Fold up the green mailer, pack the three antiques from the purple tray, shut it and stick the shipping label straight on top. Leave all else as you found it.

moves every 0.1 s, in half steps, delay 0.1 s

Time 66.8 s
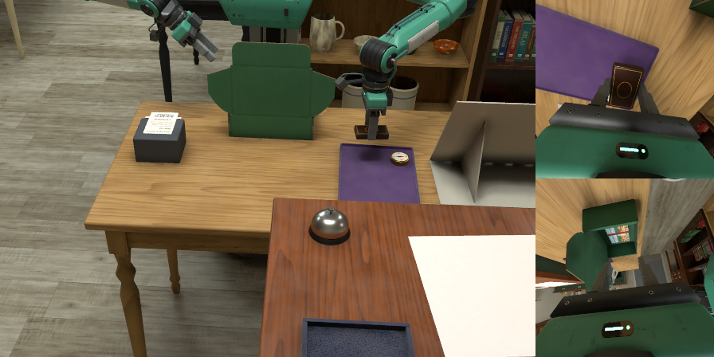C536 R464690662570571496506500600049e350655721 L567718608500600499500501600049e630649676

L503484611502506501500
L501494615502506501500
L499496614502506501500
L490496605503506499500e530498540
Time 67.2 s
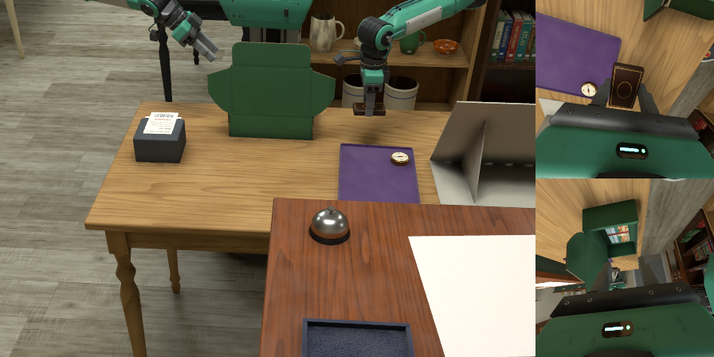C536 R464690662570571496506500600049e350655720 L567713627500600499503501600049e641649688

L474496591503506499500
L446498566
L419500543502502501500
L400502523
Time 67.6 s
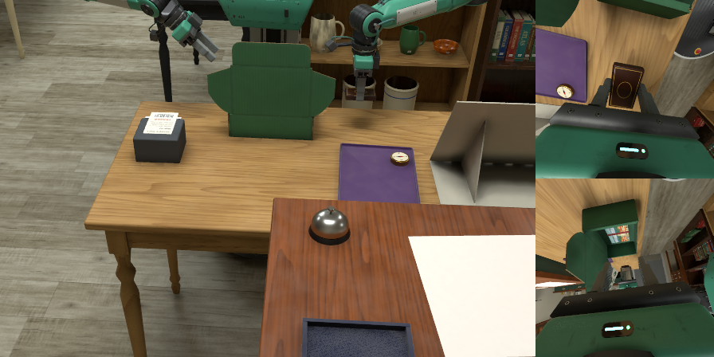C536 R464690662570571496506500600049e350655720 L562713648500600499507501600049e644648692

L390502514e427492414
L385500512e415490411
L385500512e406490416
L388500511e405496424
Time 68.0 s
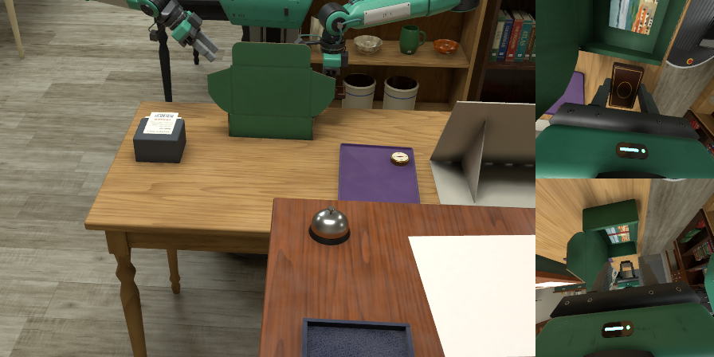C536 R464690662570571496506500600049e350654720 L543713651500600500507500600049e629647675

L388500511e400494430
L388498511
L391504512
L396520512
